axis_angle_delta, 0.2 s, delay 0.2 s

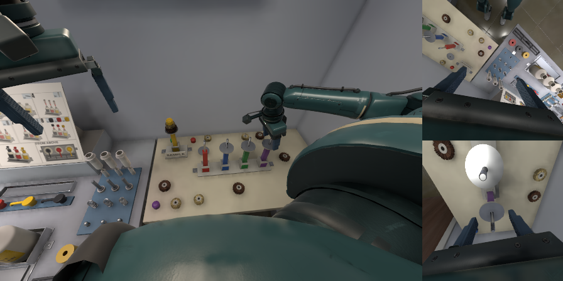R 332 -459 175, -8 -23 -97, 94 -33 0, 68. L 414 49 448, 0 0 -100, 0 100 0, 110. Base. Head -31 47. Camera 97 -42 621, 58 -35 -73, -52 -85 0

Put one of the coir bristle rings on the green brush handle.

right position: 1.9 -1.7 5.0; rotation: 0.00 -0.01 1.00 13.2
left position: 0.0 0.0 0.0
base: 0.0 0.0 0.0
